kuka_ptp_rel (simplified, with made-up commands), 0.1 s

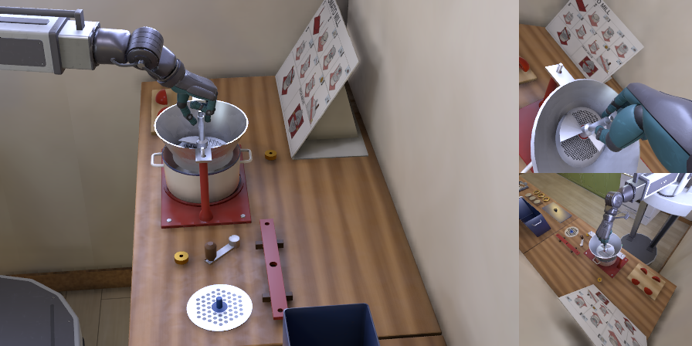R joints 18 89 46 19 -56 -32, 658 -129 183, 0 0 -100, 99 15 0, 1, tips 16 34 121, 15 66 122, 7 33 71, -8 28 65, -17 31 57. Torso joints 694. Base. Camera 461 -1678 1142, 17 80 -58, 98 -21 0

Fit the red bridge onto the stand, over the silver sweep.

PTP_REL {A1 -0.01, A2 0.60, A3 -0.5, A4 -0.13, A5 -0.57, A6 0.23}
GRIP(10.0)
SET_index({index_x -0.1, index_y 0.1, index_z 1.0})
SET_middle({middle_x 0.0, middle_y -0.8, middle_z 2.8})
SET_ring({ring_x -0.1, ring_y 1.1, ring_z 1.8})
SET_little({little_x -0.5, little_y 0.5, little_z 4.8})
